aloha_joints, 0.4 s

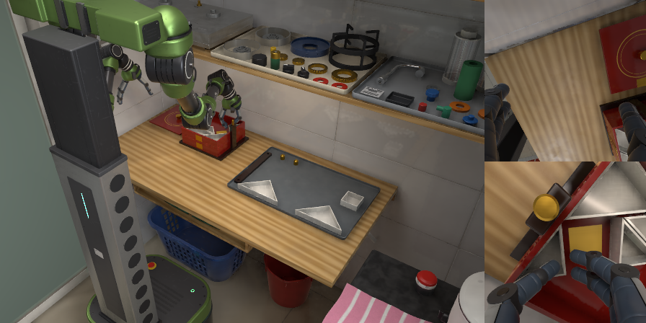R joints -24 30 64 -31 -84 -110, 624 -21 100, -11 8 -99, -70 70 13, 11, tips 0 -15 145, 12 14 146, -12 14 146. L joints 31 -5 134 32 -101 140, 402 344 237, 0 0 -100, 91 -41 0, 126, tips 0 75 145, 12 -74 147, -12 -74 147. Torso joints 708. Base. Camera -796 -1097 1183, 66 47 -59, 57 -82 -1
[0.535, -0.081, 2.341, 0.563, -1.771, 2.441, 1.00, 0.000, 0.075, 0.145, 0.012, -0.074, 0.147, -0.012, -0.074, 0.147, -0.422, 0.530, 1.113, -0.539, -1.458, -1.927, 0.09, 0.000, -0.015, 0.145, 0.012, 0.014, 0.146, -0.012, 0.014, 0.146, 0.708, 0.000, 0.000, 0.000]

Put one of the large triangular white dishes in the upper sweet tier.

[0.534, -0.081, 2.342, 0.562, -1.771, 2.442, 1.00, 0.000, 0.075, 0.145, 0.012, -0.074, 0.147, -0.012, -0.074, 0.147, -0.355, 0.470, 1.468, -0.584, -1.779, -1.962, 0.10, 0.000, -0.016, 0.145, 0.012, 0.013, 0.146, -0.012, 0.014, 0.146, 0.707, 0.000, 0.000, 0.000]
